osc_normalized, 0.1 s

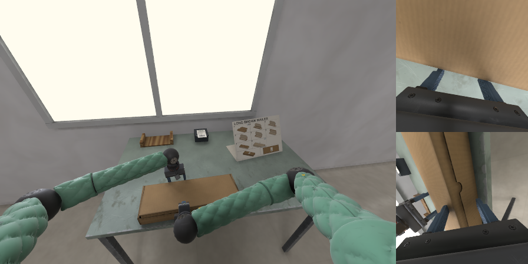R 538 1 929, 69 2 -73, -73 -1 -69, 64. L 734 32 913, 0 -10 -100, -3 99 -10, 79. Base. Camera 153 -12 1649, 83 -12 -55, -14 -99 0

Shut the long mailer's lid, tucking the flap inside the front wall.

[-0.002, 0.005, -0.030, 0.000, 0.000, 0.000, -0.16, 0.000, 0.000, 0.000, 0.000, 0.000, 0.000, -0.43, 0.000, 0.000, 0.000]
